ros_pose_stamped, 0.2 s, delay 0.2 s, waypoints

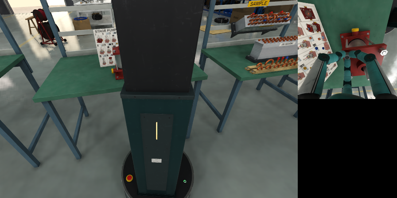R 536 228 991, -2 3 -100, -93 36 3, 12, tips 0 -14 152, 12 7 152, -13 7 152. Base. Camera -544 -9 1328, 78 7 -62, 7 -100 -3
pose: {position: {x: 0.5365, y: 0.2283, z: 0.9913}, orientation: {x: -0.565, y: 0.825, z: 0.020, w: 0.002}}
gripper: {position: 0.0117}
thumb: {thumb_x: 0.0000, thumb_y: -0.0143, thumb_z: 0.1524}
index: {index_x: 0.0115, index_y: 0.0066, index_z: 0.1517}
middle: {middle_x: -0.0129, middle_y: 0.0075, middle_z: 0.1522}
base: {forward: 0.0000, left: 0.0000, turn_left: 0.000}

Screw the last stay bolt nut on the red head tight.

pose: {position: {x: 0.5365, y: 0.2276, z: 0.9919}, orientation: {x: -0.139, y: 0.990, z: 0.019, w: 0.007}}
gripper: {position: 0.0000}
thumb: {thumb_x: 0.0000, thumb_y: -0.0024, thumb_z: 0.1467}
index: {index_x: -0.0004, index_y: -0.0007, index_z: 0.1452}
middle: {middle_x: 0.0006, middle_y: -0.0003, middle_z: 0.1447}
base: {forward: 0.0000, left: 0.0000, turn_left: 0.001}
